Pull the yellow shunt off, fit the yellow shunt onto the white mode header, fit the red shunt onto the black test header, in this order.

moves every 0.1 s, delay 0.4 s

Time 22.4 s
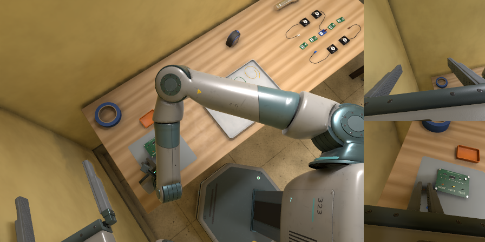C574 R471746278461582542573500568015e504646321 L440623254451532581586501551128e497682200

hold
hold
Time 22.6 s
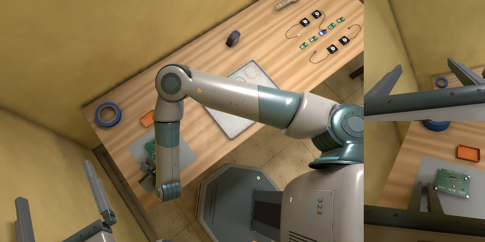C574 R471746278462583541573500568015e504646321 L440623254451532581586501551128e497682200

R501499499500500500493
hold
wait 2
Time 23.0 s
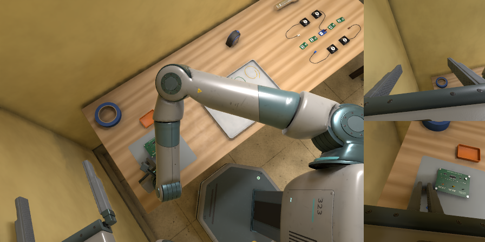C574 R471747278462583541573500568015e504646321 L440623254451532581586501551128e497682200

R501499500500500500495
hold
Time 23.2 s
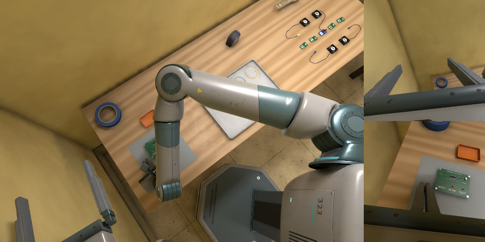C574 R471747278462583541573500568005e504646321 L440623254451532581586501551128e497682200

hold
hold
R501496500
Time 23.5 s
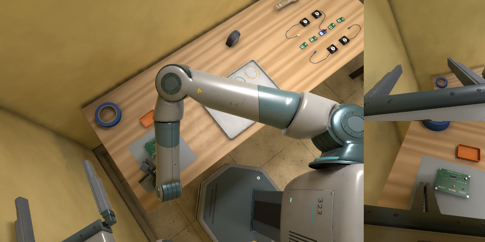C574 R471747278462583541573500568005e504646321 L440623254451532581586501551128e497682200

R501491500
R503485502
R507479507500501500500
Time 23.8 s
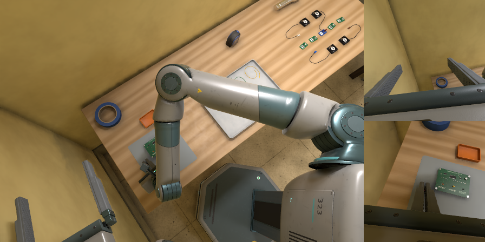C574 R471747278462583541573500568005e504646322 L440623254451532581586501551128e497682200

R515479517500502500500
R526484531500505500500
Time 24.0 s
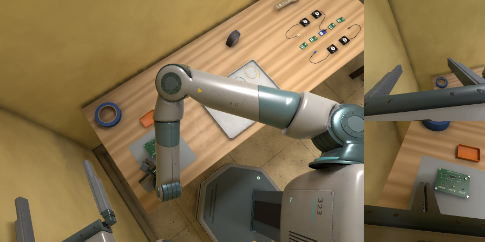C574 R471746278462583541573500568005e504646322 L440623254451532581586501551128e497682200

R535490543500507500500
R540495550500508500500e522498543
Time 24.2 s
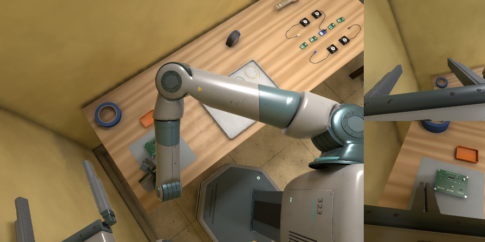C574 R471744278462583541573500568005e504645322 L440623254451532581586501551128e497682200

R538498546500508500500e521498539
R531501536
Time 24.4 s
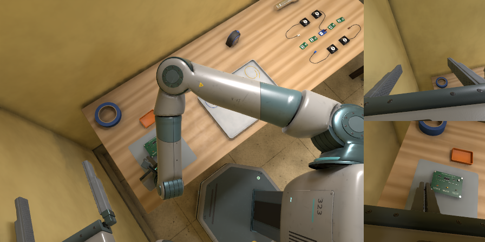C574 R473741281462583541574500567005e505643325 L440623254451532581586501551128e497682200

R521503523501504499500
R511504512e509509512
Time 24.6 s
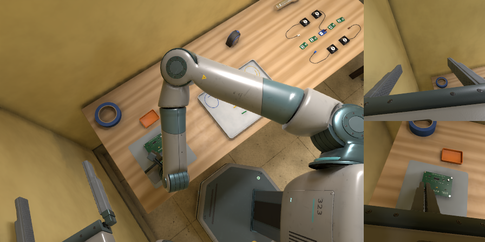C574 R479739288464583543577501564005e508642331 L440623254451532581586501551128e497682200

R505503505e506510507
R502502501500501500500
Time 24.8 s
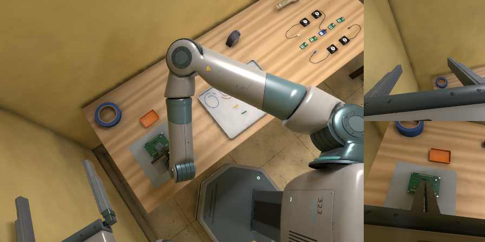C574 R485739295465583544579501561005e512642338 L440623254451532581586501551128e497682200

hold
hold
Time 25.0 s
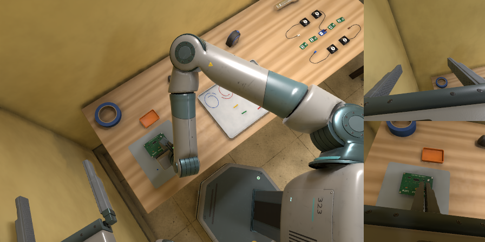C574 R488740299466583545580500560005e514642341 L440623254451532581586501551128e497682200

hold
hold
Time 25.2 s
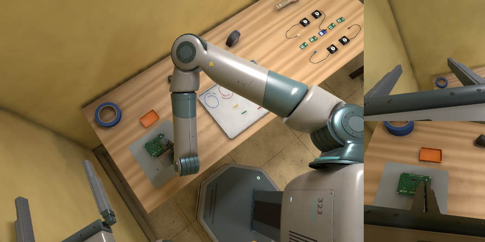C574 R489740299467583545581500559005e515644343 L440623254451532581586501551128e497682200

R501501499
R501503499
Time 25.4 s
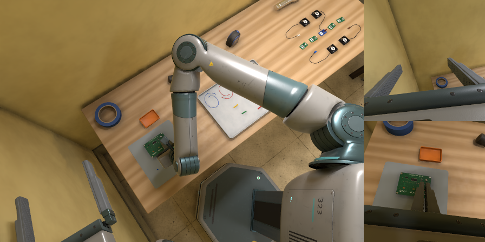C574 R489741299467583545581500559005e515645343 L440623254451532581586501551128e497682200

R501504499
R501505499
R501505499
R501506500
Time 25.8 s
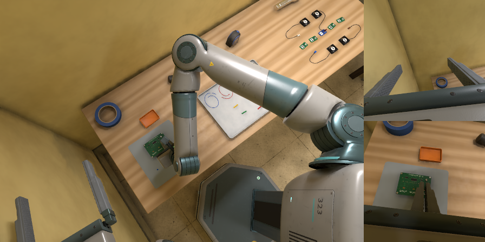C574 R489741299467583545581500559005e516645343 L440623254451532581586501551128e497682200

R501506499
R501506499
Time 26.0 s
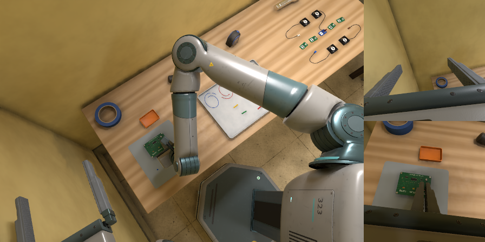C574 R489742299467583545581500559005e516645343 L440623254451532581586501551128e497682200

R501505499
hold
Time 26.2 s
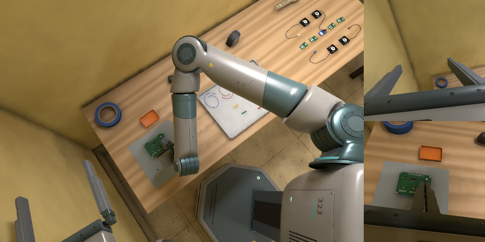C574 R489743299467583545581500559005e516646343 L440623254451532581586501551128e497682200

hold
R501501499
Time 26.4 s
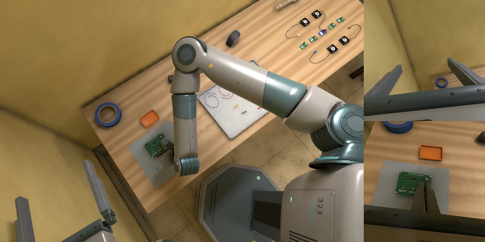C574 R489743300467583545581500559005e516647343 L440623254451532581586501551128e497682200

R501501499500500500510
hold
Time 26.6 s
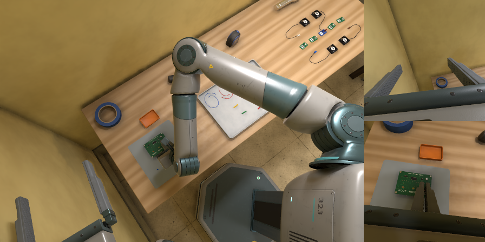C574 R489744300467583545581500559005e516647343 L440623254451532581586501551128e497682200

hold
hold
R501497499
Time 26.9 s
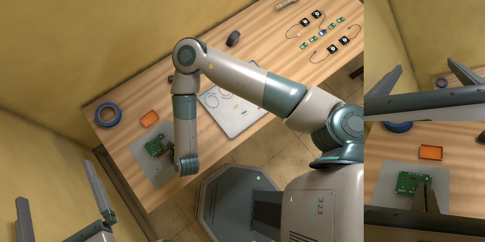C574 R489744300467583545581500559005e516647343 L440623254451532581586501551128e497682200

R502494498
R503489497
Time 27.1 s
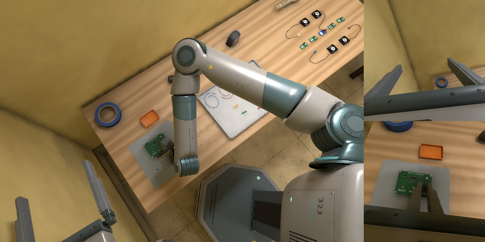C574 R489745299467583545581500559015e516648342 L440623254451532581586501551128e497682200

R507479492e496488497
R511468486500500500540e493483493
R515458479502500501540e487479485
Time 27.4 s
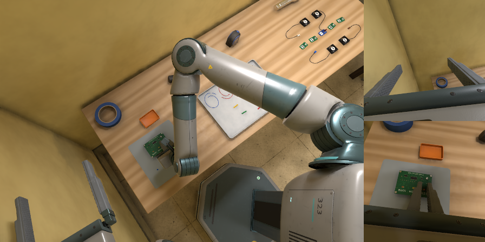C574 R489745299467583545581500559015e516648342 L440623254451532581586501551128e497682200

R518453476503500502535
R517459478505500503500
